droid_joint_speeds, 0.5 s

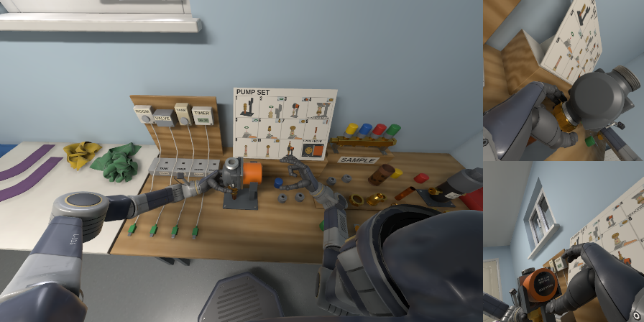R joints 90 12 -54 70 126 -91 -52, 421 -264 201, 27 96 0, 68 -19 71, 89, tips 15 -5 124, 24 99 125, 6 98 126, -10 40 66, -21 39 59. L joints 16 64 -129 47 37 63 127, 475 -76 131, -56 -83 0, -83 56 0, 60, tips 15 -9 125, 24 -84 125, 6 -84 125, -10 -40 66, -21 -39 60. Torso joints 685. Base. Head -14 49. Camera 109 -20 694, 64 -16 -75, -25 -97 0

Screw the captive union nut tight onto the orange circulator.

[0.00, 0.00, 0.00, 0.00, 0.00, 0.00, 0.00, 0.08, 0.000, 0.000, 0.000, 0.000, 0.000, 0.000, 0.000, 0.000, 0.000, 0.000, 0.000, 0.000, 0.000, 0.000, 0.000, 0.15, -0.06, 0.12, 0.19, -0.06, -0.20, -0.09, 0.47, 0.000, -0.012, 0.000, 0.000, 0.008, 0.000, 0.000, 0.007, 0.000, 0.000, 0.000, 0.000, 0.000, 0.000, 0.000, 0.001, 0.000, 0.000, 0.000, 0.00, 0.00]
